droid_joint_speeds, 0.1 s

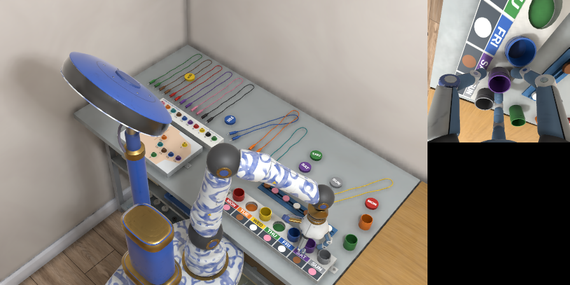R joints 20 2 -28 121 1 56 -49, 288 -252 42, 0 -1 -100, 100 0 0, 50, tips 0 -33 146, 29 16 146, -28 16 146. Torso joints 346. Base. Camera -616 -625 1487, 52 46 -73, 68 -74 2

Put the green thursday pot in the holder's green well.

[-0.01, -0.12, 0.01, -0.25, -0.07, 0.35, 0.06, 0.61, 0.000, -0.038, 0.000, 0.029, 0.019, 0.000, -0.038, 0.019, 0.000, 0.001, 0.000, 0.000, 0.00]
